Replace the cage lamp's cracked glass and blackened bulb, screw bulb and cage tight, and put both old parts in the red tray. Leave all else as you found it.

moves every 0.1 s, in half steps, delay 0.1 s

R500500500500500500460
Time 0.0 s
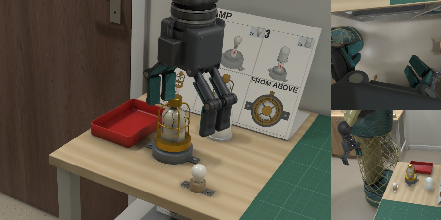C526 R511590435500600500563500423112e458455512

R499502514500502500460
R497508534500504500460
R496516562500508500466
R495522587500512500500e479516563
R495526599500514500500e474518570
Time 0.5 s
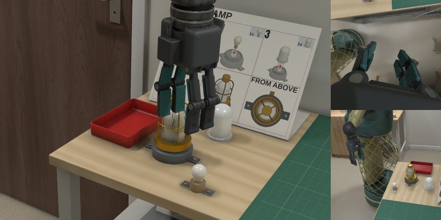C526 R511592442499600500561500420059e457457518

R494528601500516500500e473524576
R495528599500518500500e471526576
R495528599502518500500
R494526601502520500500
R495526599500520500500
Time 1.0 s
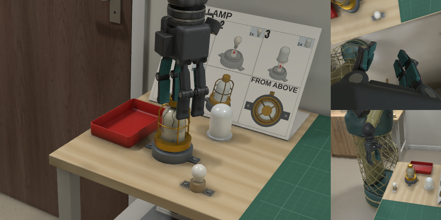C526 R510600472499600499546500411058e450464539

R496528601500520498500e461532566
R497528599502520498500e465508534
R495526599502520500500e471482502
R495526597502520500500e479468484
R495526599502518500500e488468479
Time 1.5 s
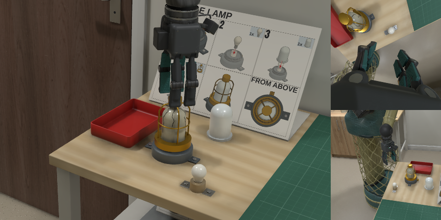C526 R510608500500600499527499404058e439469554

R497524599502518500500e485488501
R496526601502516498500e483500513
R496528601502514498500e484510521
R497522585502512500500e482518529
R497516565502508500500e488514520
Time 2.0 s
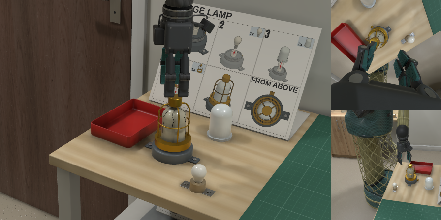C526 R509616528500600500512500401058e434467556

R496510540500504500500e497502504
R499504514500502500500e503496495
Re503498495
hold
R500498500502500500490
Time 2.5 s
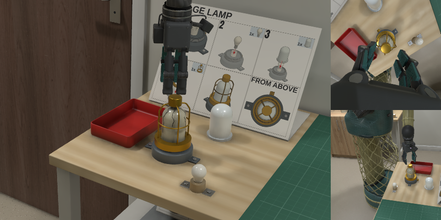C526 R509618534500600500509500400058e433469559

R504508501500506500500
R510524502500514500500
R509536504500518500500
R506538501500522500500
R500528500500516498500
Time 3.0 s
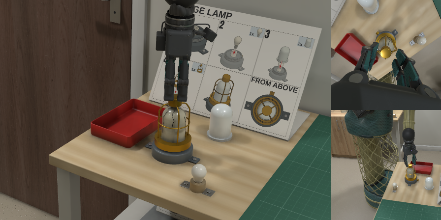C526 R511624535499600500498500400048e436473560

R498510500500506498500
R498500500
hold
R500500502500500500470
hold
